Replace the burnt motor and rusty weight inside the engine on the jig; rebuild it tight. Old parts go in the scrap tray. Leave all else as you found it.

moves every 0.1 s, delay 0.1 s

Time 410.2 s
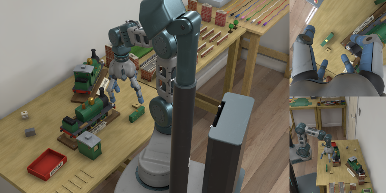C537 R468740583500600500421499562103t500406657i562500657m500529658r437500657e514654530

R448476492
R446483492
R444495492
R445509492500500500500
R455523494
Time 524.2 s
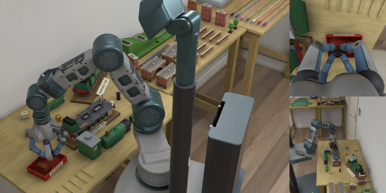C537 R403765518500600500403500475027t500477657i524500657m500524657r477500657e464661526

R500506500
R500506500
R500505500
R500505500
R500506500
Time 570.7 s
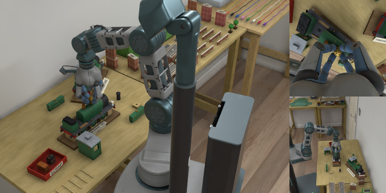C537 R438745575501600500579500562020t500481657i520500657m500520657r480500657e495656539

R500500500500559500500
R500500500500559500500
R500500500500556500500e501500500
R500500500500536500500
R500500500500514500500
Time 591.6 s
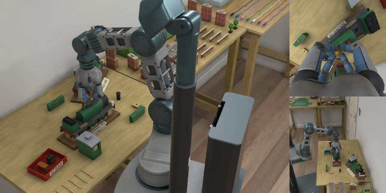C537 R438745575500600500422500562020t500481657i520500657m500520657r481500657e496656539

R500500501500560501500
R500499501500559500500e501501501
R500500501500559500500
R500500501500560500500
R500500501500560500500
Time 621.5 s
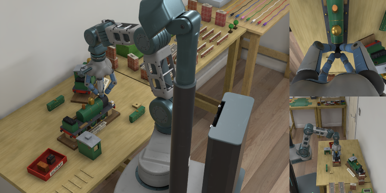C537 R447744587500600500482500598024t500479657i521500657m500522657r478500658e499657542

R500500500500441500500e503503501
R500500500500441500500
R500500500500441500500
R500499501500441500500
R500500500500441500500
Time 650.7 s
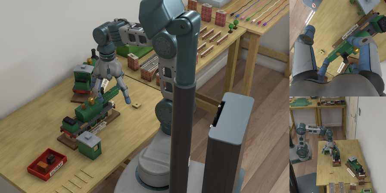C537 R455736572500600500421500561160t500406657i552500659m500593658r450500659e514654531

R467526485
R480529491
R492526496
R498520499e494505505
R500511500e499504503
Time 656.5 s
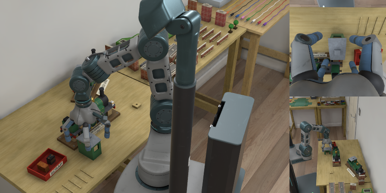C537 R438757531500600500401500487122t500431658i558500657m500571658r442500658e500654530

R500511500t500510500m500488500
R500511500t500502500i494500500m500496500r506500500
R500510500t500503500i499500500m500497500r500500499
R500509500t500504499i494500499m500493499r506500499e497504498
R500505500t500502500i503500500m500497500r497500500
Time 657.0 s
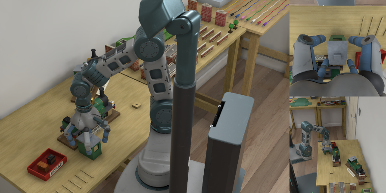C537 R438763531500600500401500487100t500441658i556500657m500560658r444500657e497655530

Ri503500500m500499500
R500500500t500499500
hold
R500500500
Rt500512500i488500500m500488500r512500500
hold
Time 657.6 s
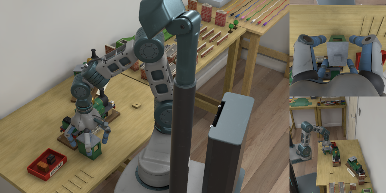C537 R438764532500600500401500487096t500442657i558500657m500557657r442500657e497656529

Rt500512500i488500500m500488500r512500500
Rt500512500i488500500m500488500r512500500
Rt500502499i497500499m500497499r503500499
Rt500506498i490500497m500489497r510500497
Rt500511496i481500494m500481494r518500494
Rt500514496i478500494m500478494r521500494
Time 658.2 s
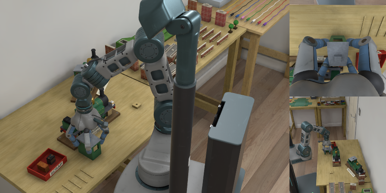C537 R438764532500600500401500487070t500456657i545500657m500545657r456500657e496656529

R500497500m500479494
R500491500i480500494
R500483501
R499475501
R497466504
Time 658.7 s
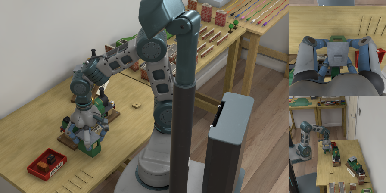C537 R438759532500600500401500488068t500457657i544500657m500544657r457500657e499655529

R495457509
R492453516
R489453522
R485457528
R482463533
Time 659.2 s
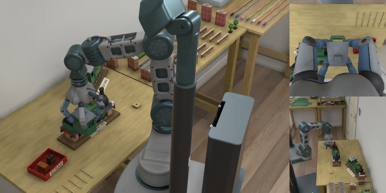C537 R434736539500600499401500487068t500457657i544500657m500544657r457500657e504654530

R480473537
R479485539
R483502532
R489519520
R495526509
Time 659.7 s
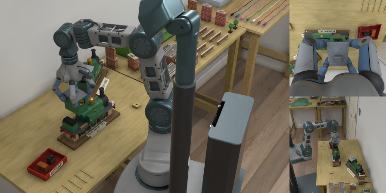C537 R425729557500600499401500487068t500457657i544500657m500544657r457500657e494655535

R498523503
R500515500
hold
hold
R500500500
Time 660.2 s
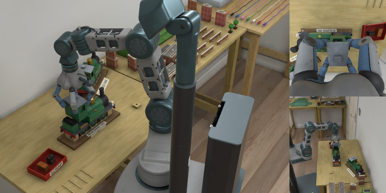C537 R425737558500600499401500487068t500457657i544500657m500544657r457500657e491656536

R500500500500501500500
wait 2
R500500500
R501502500
R501504500500499501500
R501505499
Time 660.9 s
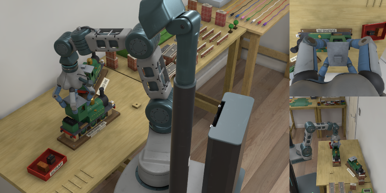C537 R425737558500600500401500488068t500457657i544500657m500544657r457500657e491656536

R501505499
R500505500
R500505500
R500505500
R500505500
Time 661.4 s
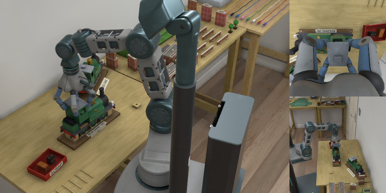C537 R425740558499600500401499487068t500457657i544500657m500544657r457500657e492656536

R500506500
R500506500
R500505500
R500505500
R500505500
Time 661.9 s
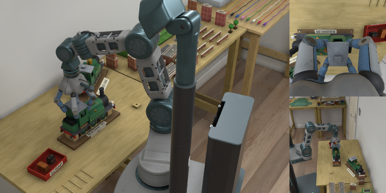C537 R425743558499600499401499487068t500457657i544500657m500544657r457500657e491657536

R500505500
R500505500
R500505500
R500505500
R500505499
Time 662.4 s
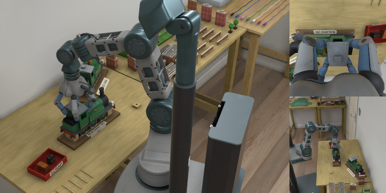C537 R425746558499600499401499487068t500457657i544500657m500544657r457500657e490657536

hold
hold
hold
R500501500t500506499i490500498m500489498r510500498
Rt500501500i501500500m500501500r501500500
Rt500498500i502500500m500502500r498500500
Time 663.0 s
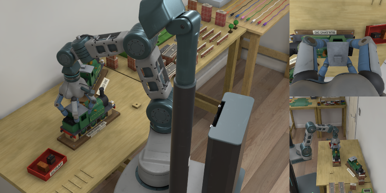C537 R425748558499600500401499487068t500457657i544500657m500544657r456500657e490657537

R500498500t500496500i504500500m500504500r496500500
R500492500t500489500i510500500m500510500r489500500
R500483500t500485500i514500500m500514500r485500500
R502472498t500490500i510500500m500510500r489500500
R506464496t500497500i505500500m500505500r495500500
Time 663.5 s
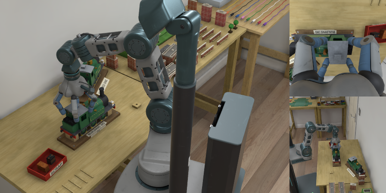C537 R425745558499600500401499487089t500445657i554500657m500554657r446500657e491657536

R516461488i501500500m500501500
R527463480r501500500
R535468473
R538474470500500499500
R537481471
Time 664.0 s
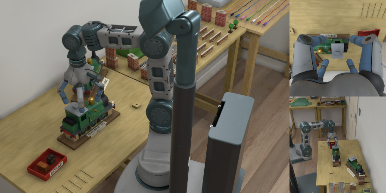C537 R435726550499600500401499487097t500442657i558500657m500558657r442500657e505654531

R534488474
R525497481
R516504488
R507505494
hold
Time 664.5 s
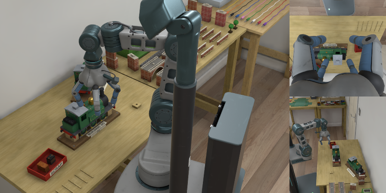C537 R449721539499600500401499487097t500442657i558500657m500558657r442500657e521654528

hold
hold
hold
hold
hold
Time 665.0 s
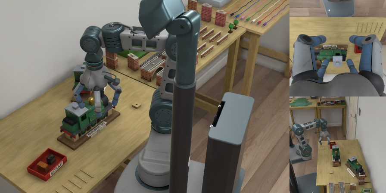C537 R450722538500600500401500487097t500442657i558500657m500558657r442500657e522654528

hold
hold
hold
hold
hold
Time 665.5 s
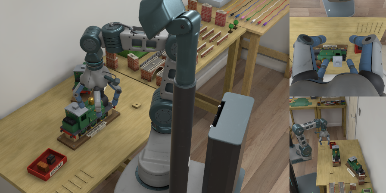C537 R450722538500600500401500487097t500442657i558500657m500558657r442500657e522654528

done
